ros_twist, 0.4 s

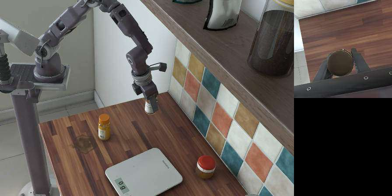R 530 -185 84, 30 14 -94, 40 -91 0, 41. Camera 399 -1158 952, 9 76 -65, 100 -4 8

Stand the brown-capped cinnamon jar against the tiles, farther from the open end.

twist: {linear: {x: 0.209, y: -0.026, z: -0.019}, angular: {x: 0.00, y: 0.00, z: 0.00}}
gripper: {position: 0.036}
